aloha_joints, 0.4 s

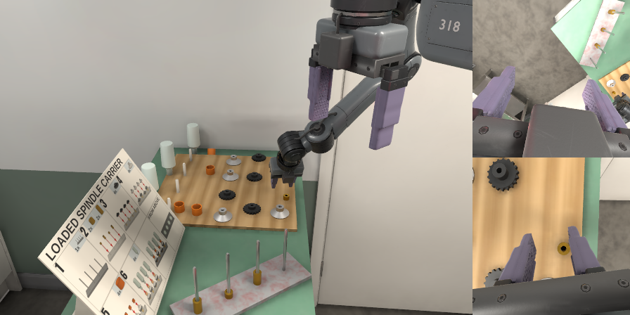R joints -45 15 10 101 23 -69 -83, 66 -515 69, -23 -44 -87, -89 45 0, 45. L joints 148 -1 -132 113 -30 39 -156, 392 -3 538, 0 0 -100, 0 -100 0, 94. Torso joints 741. Base. Camera 757 310 738, -47 -74 -47, -84 54 -1
[2.577, -0.018, -2.309, 1.978, -0.519, 0.681, -2.731, 1.00, -0.791, 0.266, 0.183, 1.756, 0.404, -1.211, -1.451, 0.48, 0.741, 0.000, 0.000, 0.000]

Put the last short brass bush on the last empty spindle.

[2.577, -0.018, -2.309, 1.978, -0.519, 0.681, -2.732, 1.00, -0.785, 0.267, 0.169, 1.738, 0.408, -1.196, -1.444, 0.48, 0.741, 0.000, 0.000, 0.000]
